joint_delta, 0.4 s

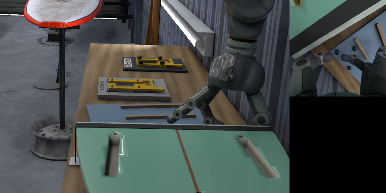R joints -2 61 6 79 -18 50 -154, 687 73 37, -4 3 -100, -86 50 5, 20, tips 0 -25 157, 30 121 160, 0 19 158, -30 124 158. Torso joints 872. Camera 467 -882 414, 4 95 -30, 100 -3 5

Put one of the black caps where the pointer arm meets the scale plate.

R499517500491500490506497t500502500i500501499m500498501r500499500
